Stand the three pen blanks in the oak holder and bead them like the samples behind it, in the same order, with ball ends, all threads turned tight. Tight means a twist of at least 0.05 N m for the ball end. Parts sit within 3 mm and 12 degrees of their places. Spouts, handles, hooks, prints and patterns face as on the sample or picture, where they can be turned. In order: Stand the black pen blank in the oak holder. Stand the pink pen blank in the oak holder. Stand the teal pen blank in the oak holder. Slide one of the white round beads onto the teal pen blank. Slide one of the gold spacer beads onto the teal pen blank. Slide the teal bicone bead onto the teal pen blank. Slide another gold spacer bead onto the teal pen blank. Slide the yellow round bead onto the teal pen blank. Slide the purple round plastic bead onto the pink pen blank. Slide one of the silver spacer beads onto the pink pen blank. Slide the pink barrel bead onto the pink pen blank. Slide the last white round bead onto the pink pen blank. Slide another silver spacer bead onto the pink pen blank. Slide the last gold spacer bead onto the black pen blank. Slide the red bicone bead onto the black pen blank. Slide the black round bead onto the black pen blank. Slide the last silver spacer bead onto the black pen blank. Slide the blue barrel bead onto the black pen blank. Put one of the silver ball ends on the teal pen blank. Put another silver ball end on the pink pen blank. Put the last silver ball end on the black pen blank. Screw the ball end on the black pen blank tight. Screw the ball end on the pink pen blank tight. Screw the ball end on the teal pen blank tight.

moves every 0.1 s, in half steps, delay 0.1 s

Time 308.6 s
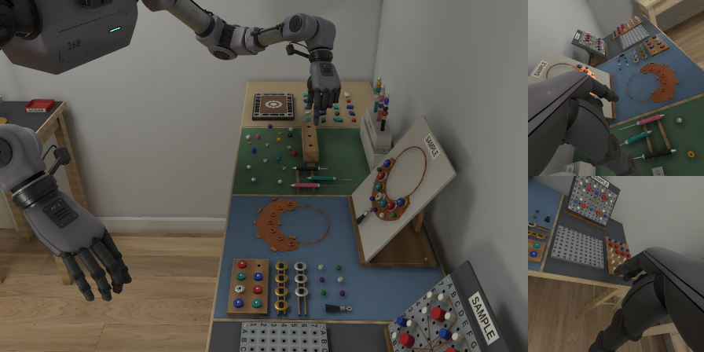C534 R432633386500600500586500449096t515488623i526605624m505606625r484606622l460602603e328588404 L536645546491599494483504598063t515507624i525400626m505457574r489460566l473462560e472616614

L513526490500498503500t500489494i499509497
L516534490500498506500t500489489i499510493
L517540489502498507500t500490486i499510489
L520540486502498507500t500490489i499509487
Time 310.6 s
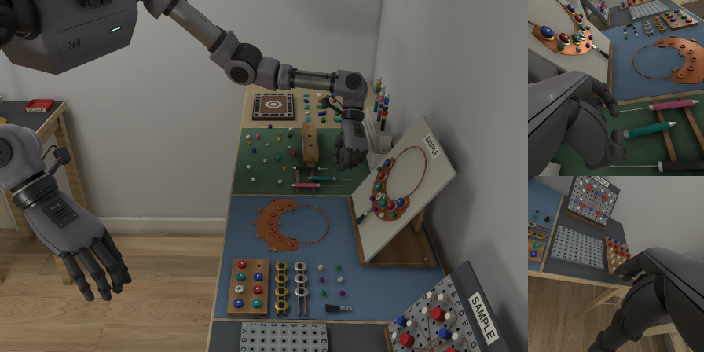C534 R432633386500600500586500449096t515488623i526605624m505606625r484606622l460602603e328588404 L553682534466594495474496596008t515470608i522438609m505457575r489460566l473462560e488618571

hold
hold
hold
L494500508500502500500
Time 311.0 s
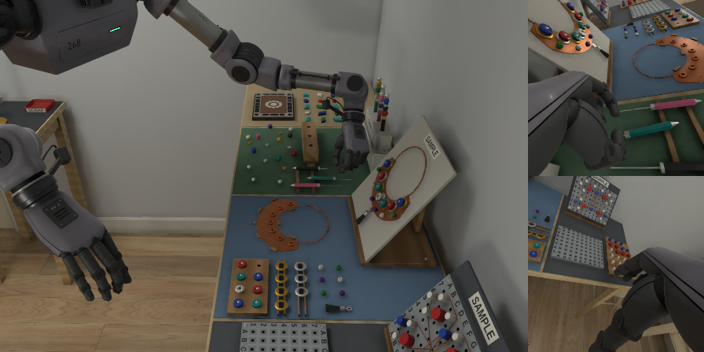C534 R432633386500600500586500449096t515488623i526605624m505606625r484606622l460602603e328588404 L553683533466594495474496596008t515470608i522437610m505457575r489460566l473462560e488617570

L483498517500504500500
L466498531500510500500
L455496541500514500500
L457496542498514499500
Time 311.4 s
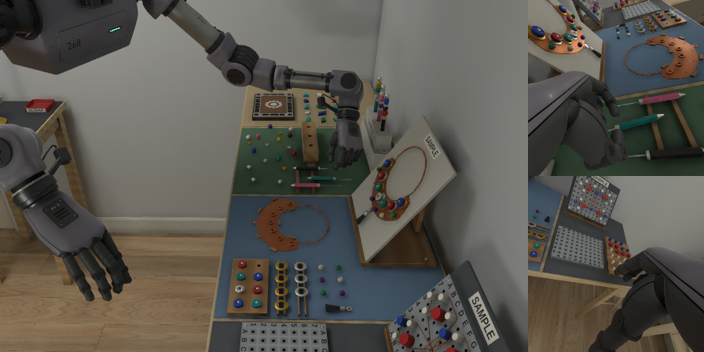C534 R432633386500600500586500449096t515488623i526605624m505606625r484606622l460602603e328588404 L548682538467594497479496598008t515470608i522437610m505457575r489460566l473462560e485620574

L463496534498510499500
L474496525500508500500
L484498516
L493500505
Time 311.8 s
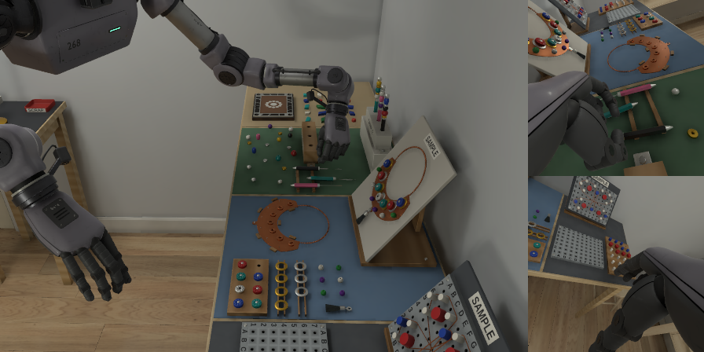C534 R432633387500600500586500449096t515488623i526605624m505606625r484606622l460602603e328588404 L541681545468595499486496599008t515470608i522437610m505457575r489460566l473462560e478625585

hold
hold
hold
L501500498 B500501500
L501500493 B499502501
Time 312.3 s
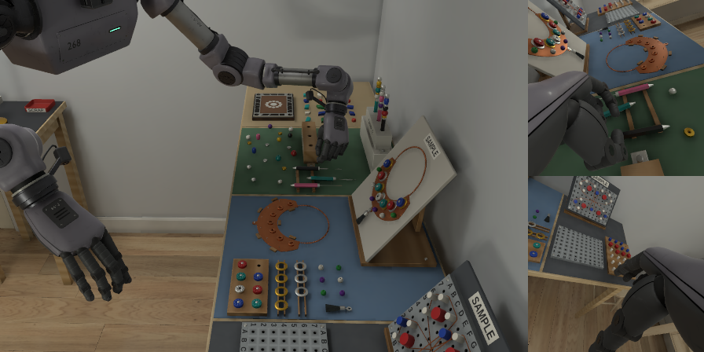C534 R432633386500600500586500449096t515488623i526605624m505606625r484606622l460602603e328588404 L540681545467594499486496599008t515470608i522437610m505457575r489460566l473462560e478625586

L500500487500502500500 B499503502
L499500483 B498505503
L499500476500502500500 B497507504
L499500473500502500500 B496508506
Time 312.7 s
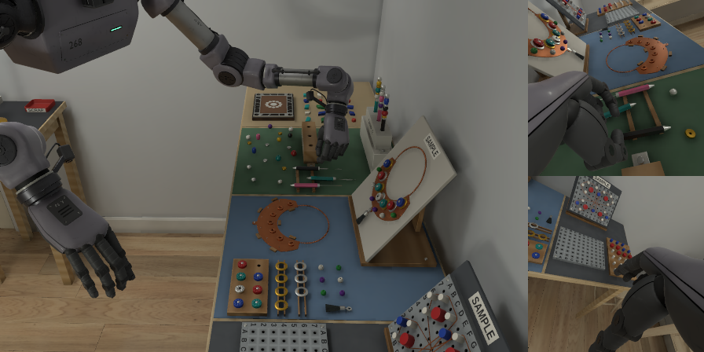C534 R433633388500600500587500450096t515488623i526605624m505606625r484606622l460602603e329588406 L541681545467594499486496599008t515470608i522437610m505457575r489460566l473462560e478625585

L499500467500502500500 B496509507
L498500462500502500500 B496510507
L499500457500504500500 B495512507
L499500455500504500500 B494513508
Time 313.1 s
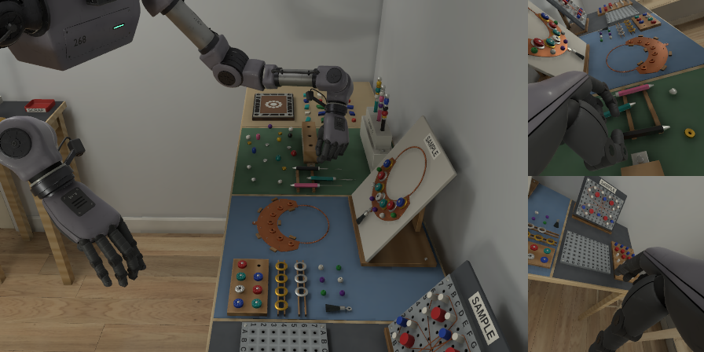C534 R436633394500600500588500452096t515488623i526605624m505606625r484606622l460602603e332588409 L540682545467594499486496599008t515470608i522437610m505457575r489460566l473462560e478626585

L499498452500504500500 B494513509
L499500449500504500500 B494514510
L498500446500504500500 B494515510
L500500448500504500500 B494515510
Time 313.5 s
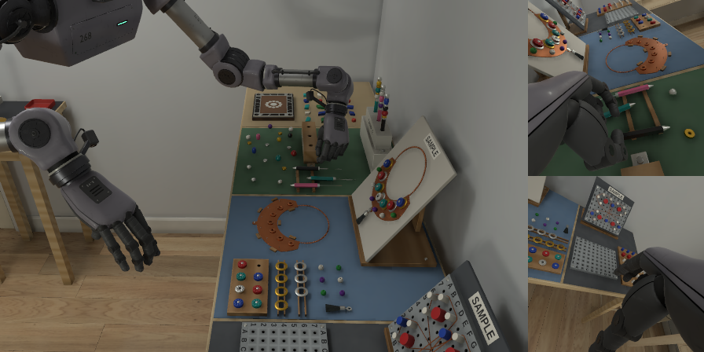C534 R441633402500600500589500454096t515488623i526605624m505606625r484606622l460602603e335588414 L540681545467594499487496599008t515470608i522437610m505457575r489460566l473462560e478626585

L498500446500504500500 B494515510
L498500446 B494514509
L497500448500504500500 B494514509
L497500451 B494514509
